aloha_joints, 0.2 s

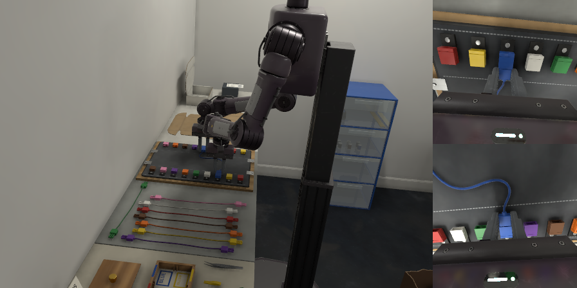R joints -7 0 2 86 -2 -79 84, 404 -241 35, 0 0 -100, 99 11 0, 21. L joints 14 7 -60 77 -52 -71 26, 289 -50 36, 0 0 -100, 99 11 0, 21. Torso joints 934. Base. Camera 27 1435 852, 17 -89 -42, -98 -21 6
[0.241, 0.119, -1.049, 1.344, -0.911, -1.232, 0.450, 0.19, -0.123, 0.005, 0.042, 1.499, -0.036, -1.377, 1.460, 0.19, 0.934, 0.000, 0.000, 0.000]

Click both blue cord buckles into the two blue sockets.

[0.240, 0.116, -1.046, 1.343, -0.913, -1.236, 0.451, 0.29, -0.122, 0.004, 0.044, 1.499, -0.037, -1.378, 1.459, 0.29, 0.934, 0.000, 0.000, 0.000]
